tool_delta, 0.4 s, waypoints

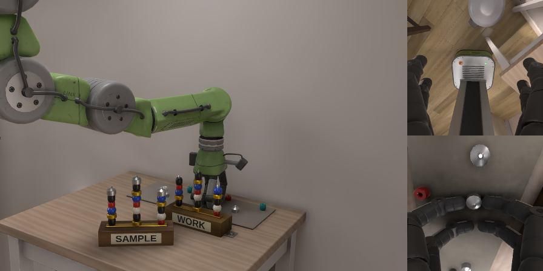R 25 431 1048, 0 100 -1, -33 -1 -94, 19, tips 18 -19 131, 18 16 131, -18 11 130, -18 -9 131. L -562 266 1033, 0 100 0, 98 0 18, 126, tips 18 74 147, 18 -74 147, -18 -74 147, -18 74 147. Base. Camera 1253, 1 23 97, 100 -3 0

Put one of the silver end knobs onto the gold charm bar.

R500500500500500500495t500505499i500496498m500495498r500506498 L500500500 B500500500
